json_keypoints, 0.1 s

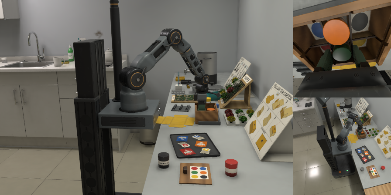R 421 293 68, -1 0 -100, 3 -100 0, 56. Base. Camera 405 -1564 616, -17 95 -25, 99 16 -3
{"arm": {"points": [422.4, 293.0, 188.4, 420.3, 330.9, 68.4, 422.6, 254.5, 68.5]}, "base": [0.0, 0.0, 0.000]}

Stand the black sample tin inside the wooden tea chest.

{"arm": {"points": [420.5, 282.6, 222.4, 419.4, 328.2, 102.4, 420.1, 236.8, 102.5]}}
